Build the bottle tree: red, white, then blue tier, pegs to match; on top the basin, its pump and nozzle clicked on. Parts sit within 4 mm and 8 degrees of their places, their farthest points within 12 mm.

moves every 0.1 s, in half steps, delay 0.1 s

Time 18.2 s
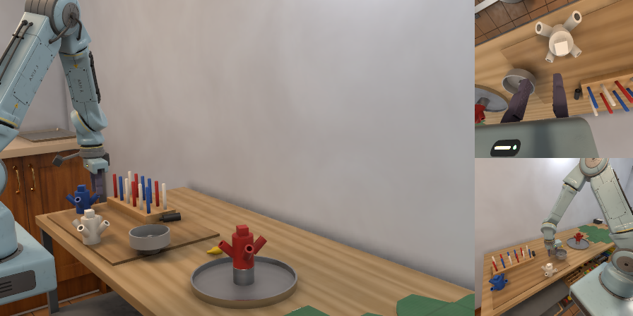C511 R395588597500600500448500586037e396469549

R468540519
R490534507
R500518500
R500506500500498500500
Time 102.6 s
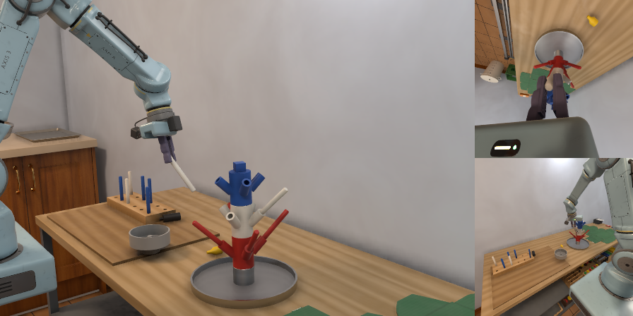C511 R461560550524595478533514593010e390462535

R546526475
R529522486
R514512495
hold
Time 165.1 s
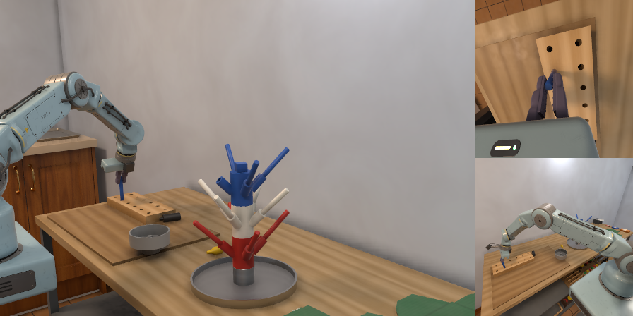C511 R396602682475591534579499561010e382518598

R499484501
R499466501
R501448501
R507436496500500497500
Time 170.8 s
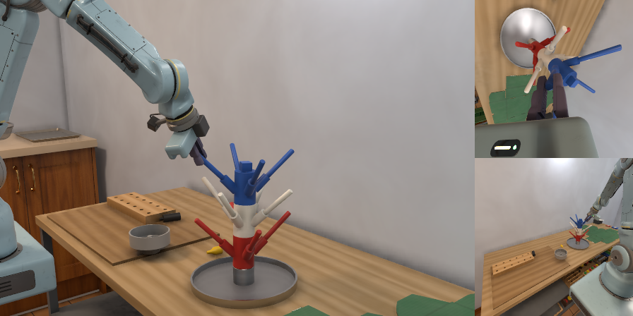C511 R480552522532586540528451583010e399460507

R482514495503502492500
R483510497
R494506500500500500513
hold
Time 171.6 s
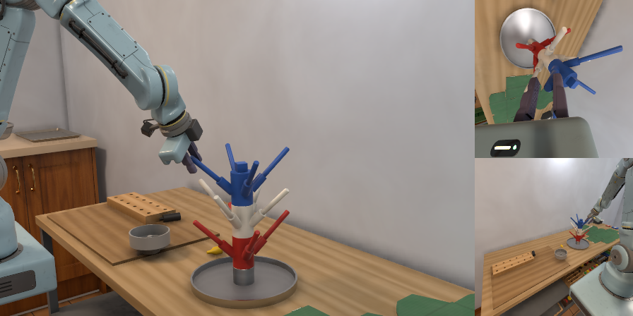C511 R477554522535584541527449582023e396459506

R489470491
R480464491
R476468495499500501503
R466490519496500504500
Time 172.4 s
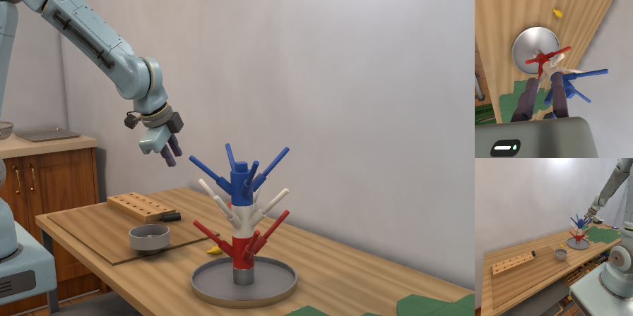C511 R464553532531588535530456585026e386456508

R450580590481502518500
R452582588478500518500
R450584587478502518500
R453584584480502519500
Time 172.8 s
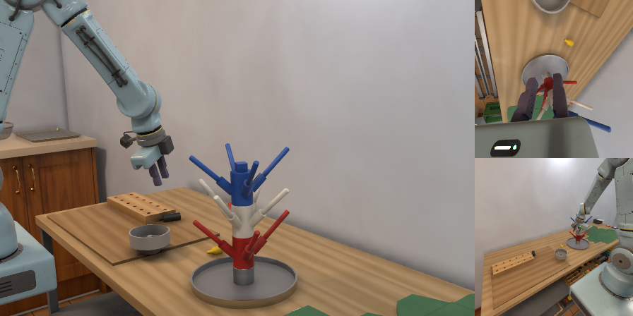C511 R453570551519596521535473590026e392459521

R457586583480502519500
R460590580480502517500
R460592574483502514500
R468590562488502511500
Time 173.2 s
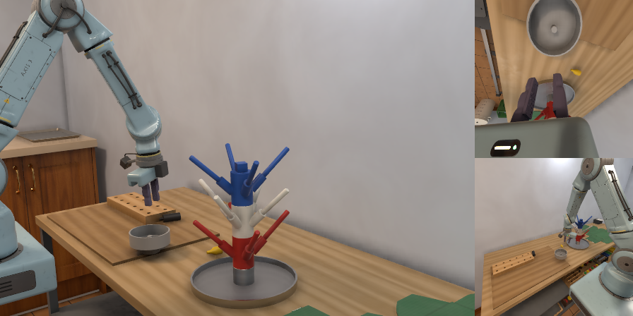C511 R444590569506600506538492592026e400469545

R476584548491500508500
R487564527
R494546511499500501500
R500522500
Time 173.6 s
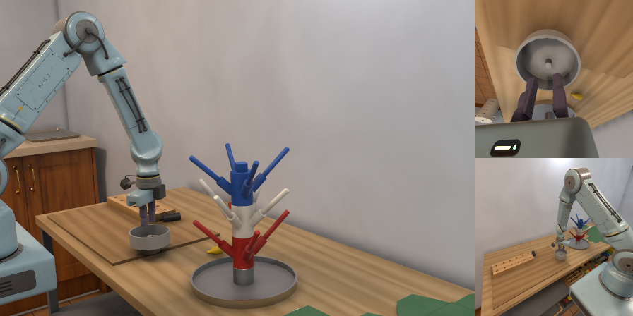C511 R439607578501600500539499592026e405482562

hold
R500500500
hold
R500502500
R500512500
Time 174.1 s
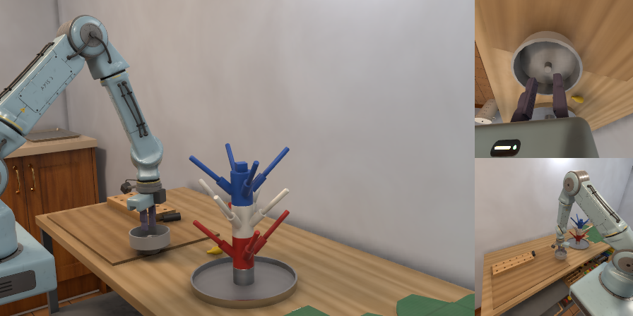C511 R439609578501600500539499592026e407484563

R500526500
R500534500
R499536499
R499530496
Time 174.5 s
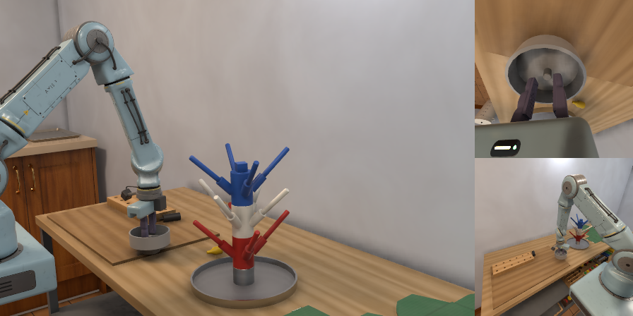C511 R439615578501600500539499592026e410487564

R499518496
R499508496
hold
R500500500499500501500
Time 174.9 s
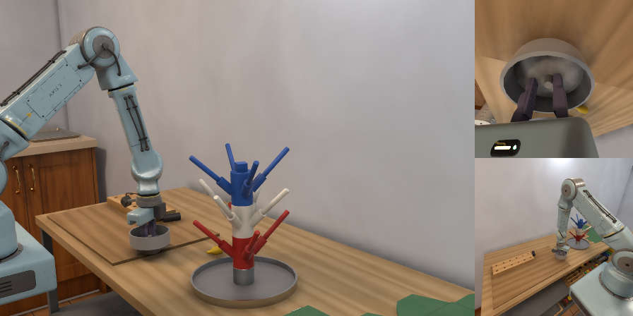C511 R439618577501600501539499592026e413490565

R500500500499500501482
hold
R500500500
hold
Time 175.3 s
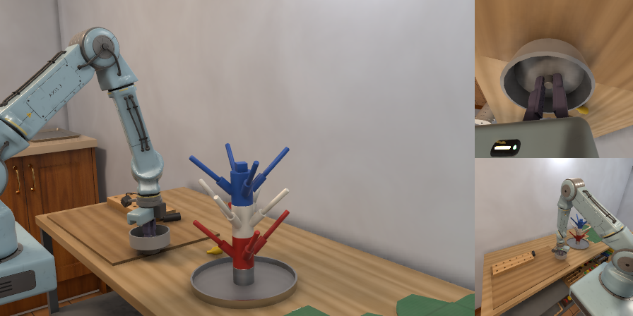C511 R439618577500600500539500592013e413491565

hold
hold
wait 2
R500484500
R503466497500502500500
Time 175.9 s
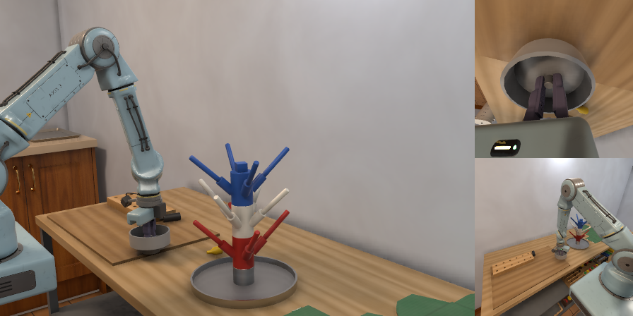C511 R439618577500600500539500592013e413491565

R512442489500504500500
R523420483500506500500
R533402477500510500500
R539394471500514500500
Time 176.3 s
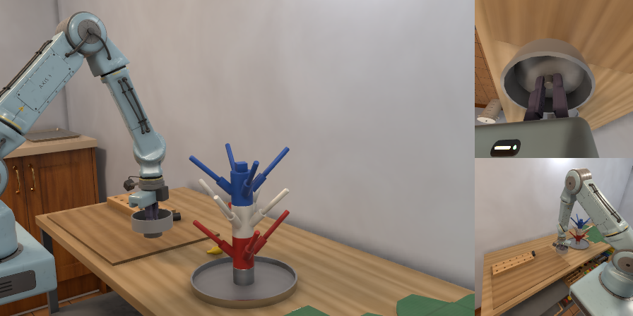C511 R442603575500600500543500591013e407482561

R545392466500518500500
R547394463500520500500
R552396461500520500500
R553400460499520501500
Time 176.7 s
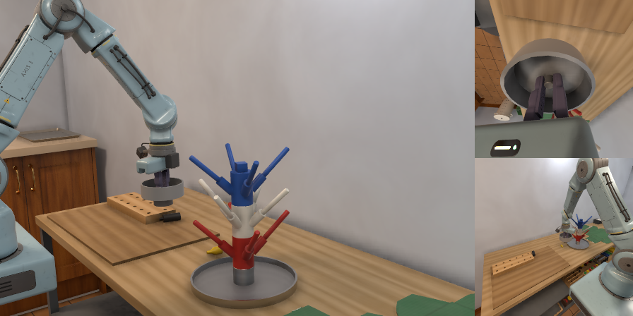C511 R452580567500600500555500584013e399471550

R557400459499522501500
R559406457500522500500
R565408452500522500500
R566416450500520500500
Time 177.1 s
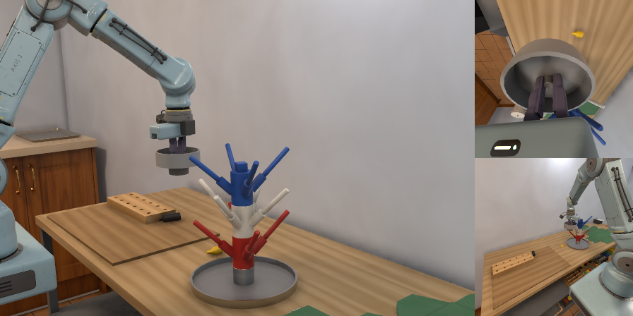C511 R465557557500600500568500573013e396466541

R570420449500520500500
R576424444500520500500
R580436439500520500500
R586448434500518500500
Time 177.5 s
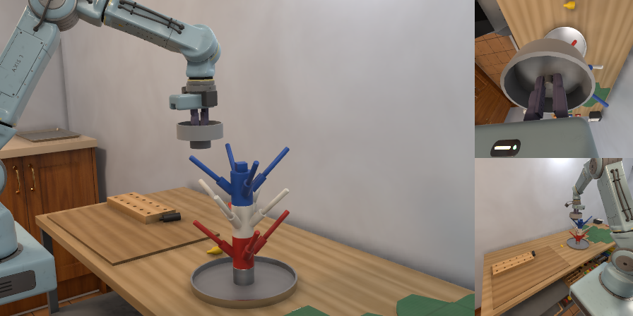C511 R481540545499600500578501562013e402466536

R588470432500514500500
R585492435500512500500
R565518452500508500500
R542532468500506497500
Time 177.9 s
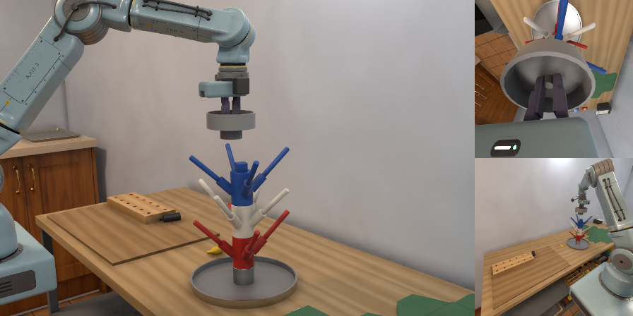C511 R499535531499600499585501553013e417474533

R520536486
R504530496
R499518501
hold
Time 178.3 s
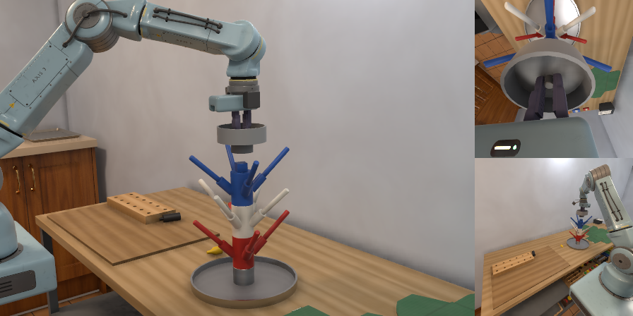C511 R503542528500600500586500552013e422478532

hold
hold
R499504499
R499510499
R499512499501500499500
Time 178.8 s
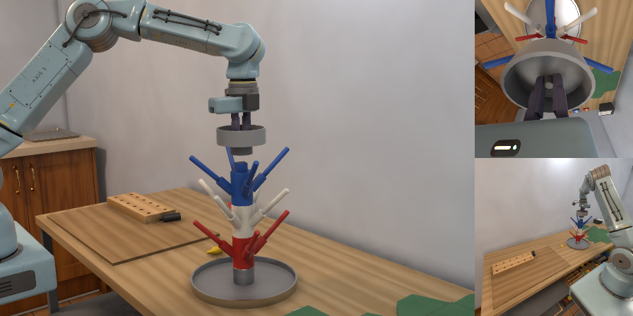C511 R503543528500600500586500552013e422478533

R499512499
R497510497
R497510497500502500500
R499508499
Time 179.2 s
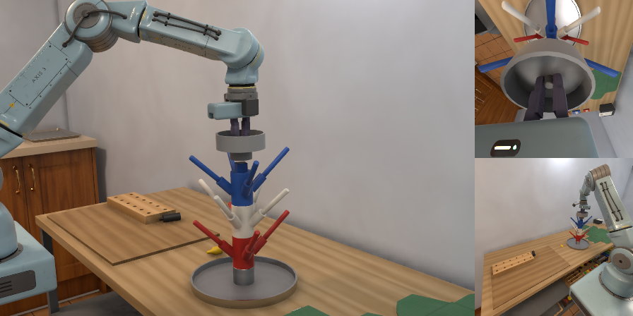C511 R502546527501600500586499552013e422478533

R500506500
R500508500
R500512500
R500510500
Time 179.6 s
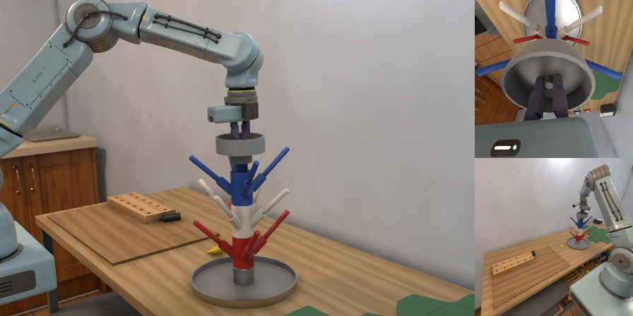C511 R502548527501600500586499551013e422478533

R500510500
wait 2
R500502500
R500496500500498500500
R500494500500488500500
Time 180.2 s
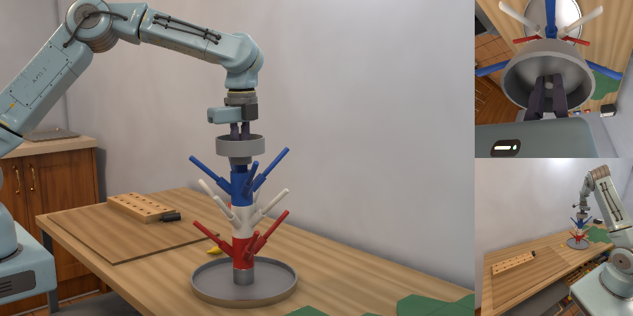C511 R502548527501600500586499551013e422478533

R500494500500476500500
R499496501500470500500
R499498501500466500500
R499498501499462499500
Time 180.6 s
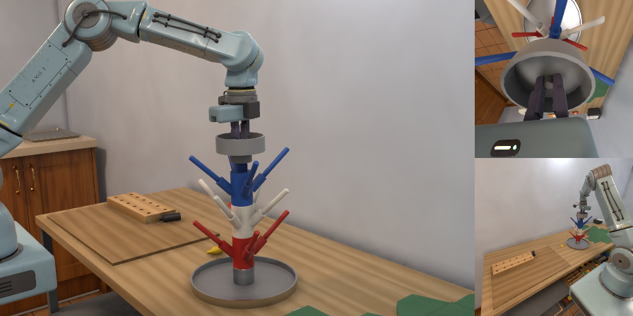C511 R502547528501600500575499566013e422478531

R499498501499462499500
R497498503500462500500
R497500503500462500500
R499500501500462500500
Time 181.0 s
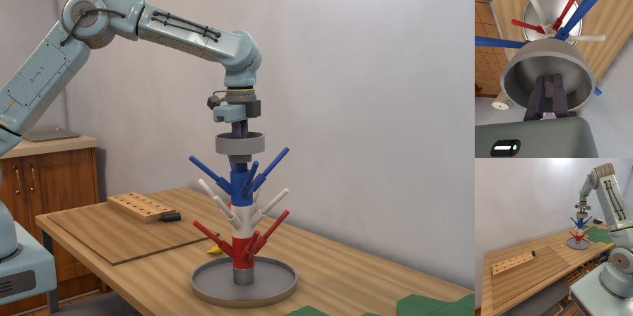C511 R502547528501600500552499585013e422477529

R499500501500464500500
R499502501500468500500
R499504499500474500500
R499506499500484500500
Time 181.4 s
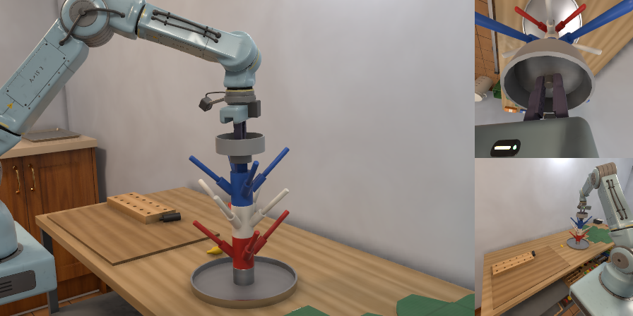C511 R501547528501600500529500596013e422476527

R500508500
R500508500
R500506500
R500504500
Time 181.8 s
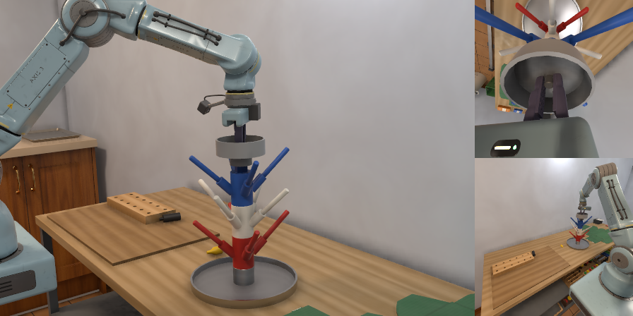C511 R501549528501600500524500597013e422476526

hold
hold
hold
R500512500
R500526500
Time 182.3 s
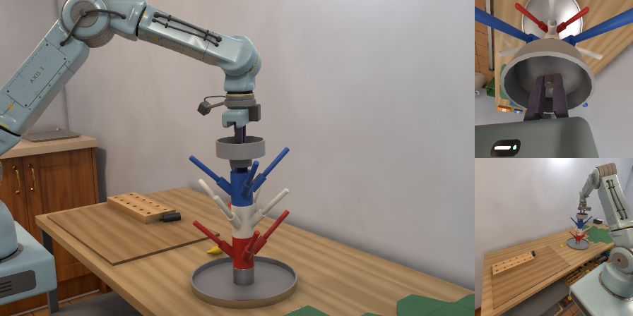C511 R501549528501600500524500597013e422476527

R501530501
R500524503e504508513
R500520503e503506511
R501520501500500500500
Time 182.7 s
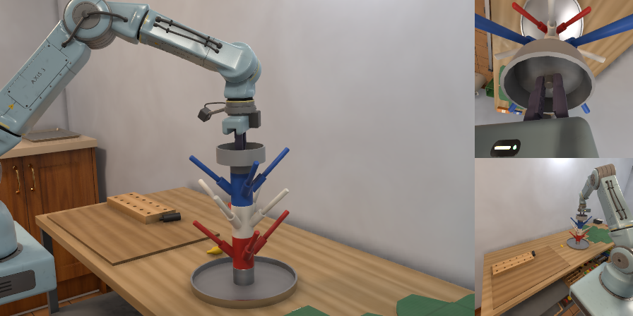C511 R501553528501600500524500597013e423477528

hold
R499520501
hold
R500510500
R500502500500500500513
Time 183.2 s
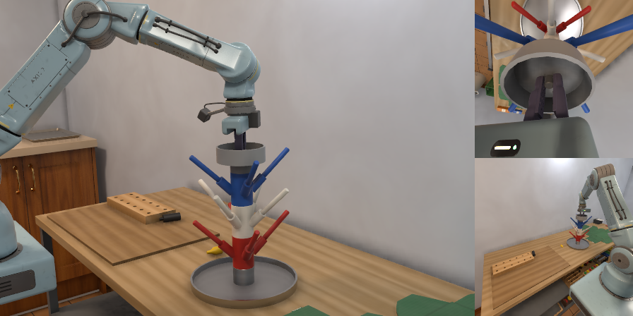C511 R501553528502600500524500597013e423477528

R500500500
hold
hold
R500498500
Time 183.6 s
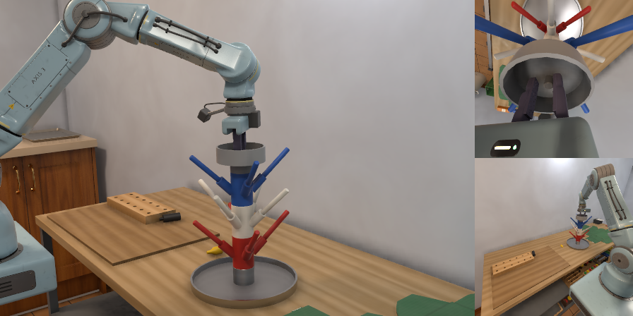C511 R501553528502600500524500597026e423477528

R500484503
R500466506
R494454508500502500500
R483450514500504500540
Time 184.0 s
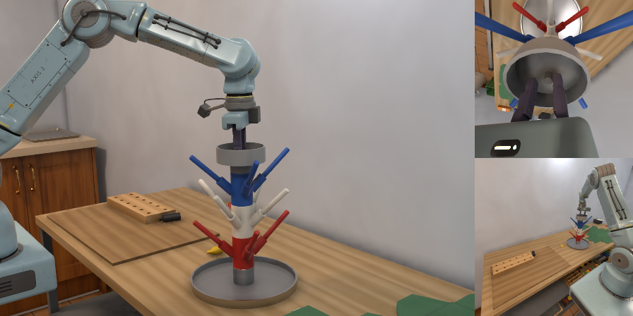C511 R501549529502600500524500597026e422476528

R451460533500506500540
R425476552500510500540
R412496570500514500532
R409514584501518501500
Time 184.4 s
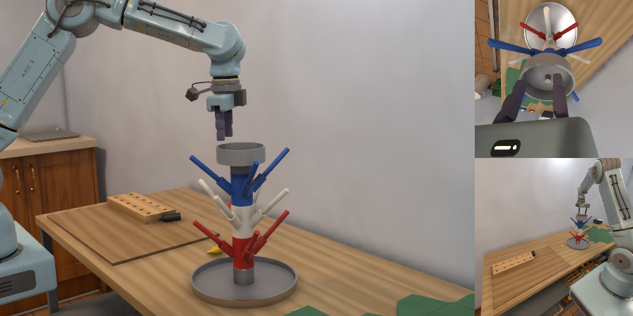C511 R492541536502600500529500596053e412470530

R415528590500520503500
R420536593499522501500
R427542595500524500500
R434546596501524501500
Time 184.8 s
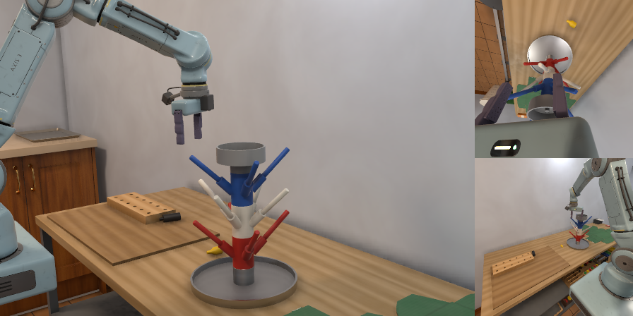C511 R473546556502600500544500590072e399465536

R443554599501526501500
R450558601500526500500
R454562602500528500500
R461564601501528501500
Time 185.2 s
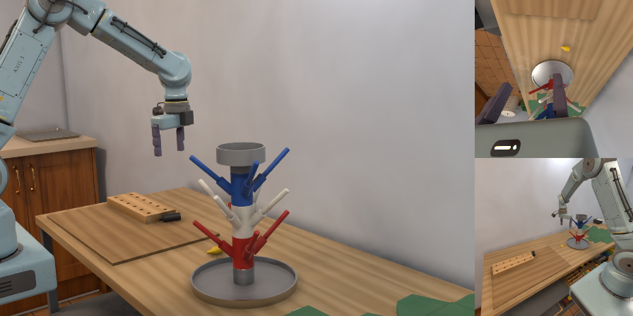C511 R459558578502600500561499580072e394468547

R470566601501526501500
R474570603500526500500
R480574603500526500500
R485576603501524501500
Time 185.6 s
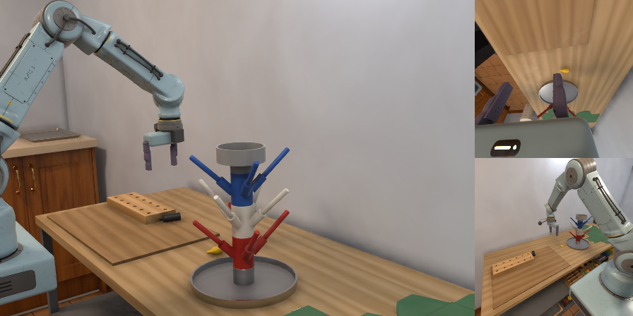C511 R452573600501600500576499565072e393478564

R492578599501522501500
R497582598501522499500
R501586596501520499500
R507586588500518500500
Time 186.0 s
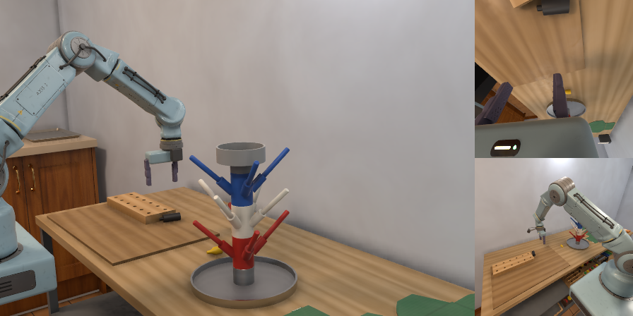C511 R449590623501600500586500550072e394496581

R511588575501514501500
R512582558503510500500
R511564531501506499500
R507542510
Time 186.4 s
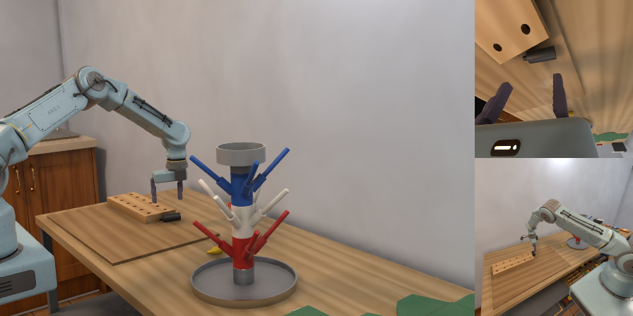C511 R451609640500600500592500540072e398518592

R503522500
hold
R500500500
hold
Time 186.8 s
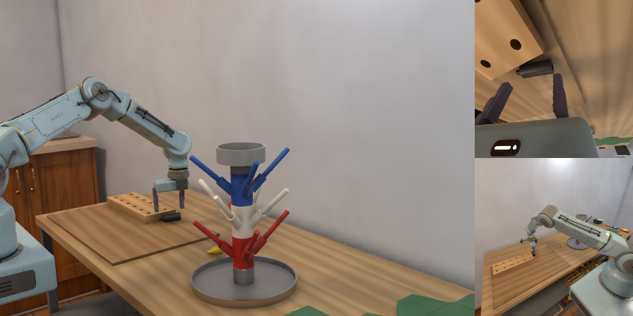C511 R451615641501600500592499539072e399522594

R501502499
R501508499
R500516500
R500524500
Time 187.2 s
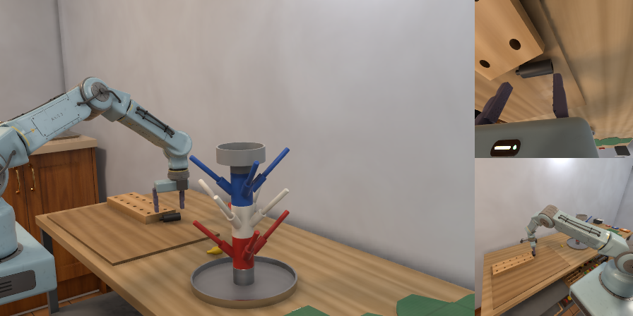C511 R451616641501600500592499540072e399523594

R500530500
R501530501
R500530500
R499518499
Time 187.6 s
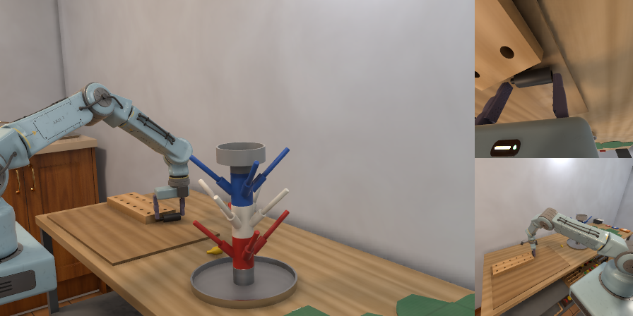C511 R451622641501600500592499540072e400527595

R499506499
hold
hold
R500498500500500500491
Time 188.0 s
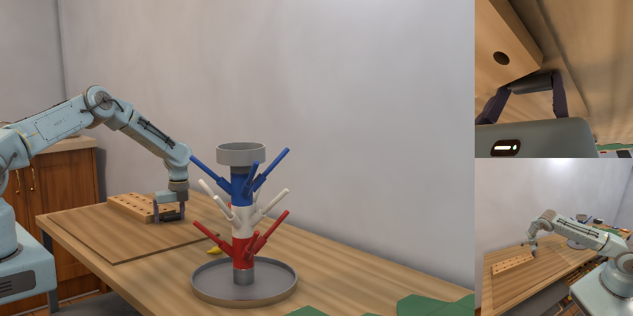C511 R451624641501600500592499540072e400528595

hold
R500500500
hold
hold
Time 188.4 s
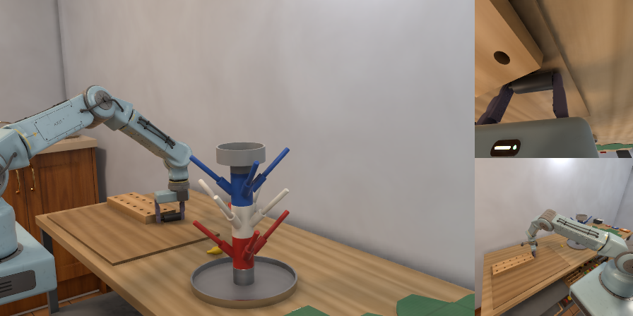C511 R451624641501600500592499540066e400528595

R500500500500500500495
hold
hold
R504492496
R510484490
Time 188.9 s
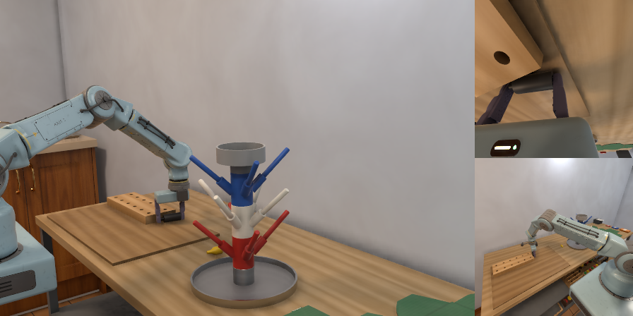C511 R451624641501600500592499540066e400528595

R519486482
R523496478
R520510481
R513516488500500500510
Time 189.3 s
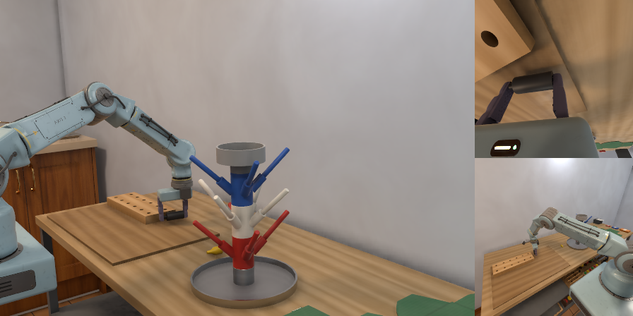C511 R455622637501600500592499540066e402526594

R507512493
hold
hold
hold
